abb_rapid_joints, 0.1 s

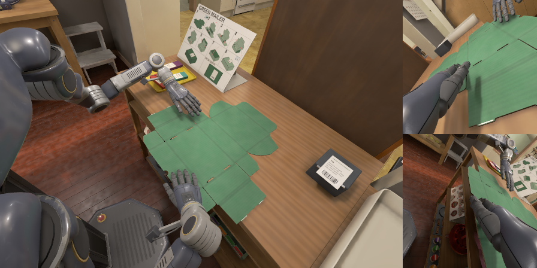R joints 87 33 -97 119 71 -83 -51, 322 -111 844, 2 12 -99, 16 98 13, 29, tips 55 104 75, 27 143 97, 5 151 104, -18 145 98, -40 123 85. L joints 70 42 -56 80 86 -90 -71, 466 288 852, 9 -25 -96, -40 88 -27, 29, tips 55 -104 74, 27 -143 97, 4 -152 103, -18 -145 98, -40 -123 85. Torso joints 545. Base. Camera 249 -321 1485, 31 55 -77, 91 -41 7
T_ROB_R: MoveAbsJ [87.0,33.5,-96.8,119.0,71.3,-83.2,-51.5], vmax, fine, tool0;
T_ROB_R: g_MoveTo 28.6;
T_ROB_R: Set_thumb [55.2,103.6,74.7];
T_ROB_R: Set_index [27.3,143.0,97.3];
T_ROB_R: Set_middle [4.8,151.2,104.0];
T_ROB_R: Set_ring [-17.6,144.9,97.5];
T_ROB_R: Set_little [-40.0,122.9,85.1];
T_ROB_L: MoveAbsJ [69.8,41.6,-56.2,80.3,85.9,-89.8,-71.3], vmax, fine, tool0;
T_ROB_L: g_MoveTo 28.6;
T_ROB_L: Set_thumb [55.5,-104.0,74.3];
T_ROB_L: Set_index [27.1,-143.0,97.3];
T_ROB_L: Set_middle [4.2,-152.3,103.0];
T_ROB_L: Set_ring [-17.8,-144.7,97.8];
T_ROB_L: Set_little [-39.8,-123.0,85.1];
Set_torso [545.1];
Set_base [0.0,0.0,0.0];

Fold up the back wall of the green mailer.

T_ROB_R: MoveAbsJ [90.4,32.9,-101.3,118.3,69.8,-81.9,-53.6], vmax, fine, tool0;
T_ROB_R: g_MoveTo 29.4;
T_ROB_R: Set_thumb [55.7,103.4,74.7];
T_ROB_R: Set_index [27.2,143.8,96.6];
T_ROB_R: Set_middle [4.3,152.9,102.5];
T_ROB_R: Set_ring [-18.1,144.9,97.5];
T_ROB_R: Set_little [-40.1,122.5,84.5];
T_ROB_L: MoveAbsJ [62.2,51.2,-52.2,63.2,89.4,-91.0,-79.6], vmax, fine, tool0;
T_ROB_L: g_MoveTo 29.1;
T_ROB_L: Set_thumb [54.6,-104.1,74.3];
T_ROB_L: Set_index [27.3,-143.0,97.2];
T_ROB_L: Set_middle [3.9,-153.5,101.6];
T_ROB_L: Set_ring [-17.5,-145.0,97.3];
T_ROB_L: Set_little [-39.9,-122.9,84.4];
Set_base [0.1,-0.1,0.0];
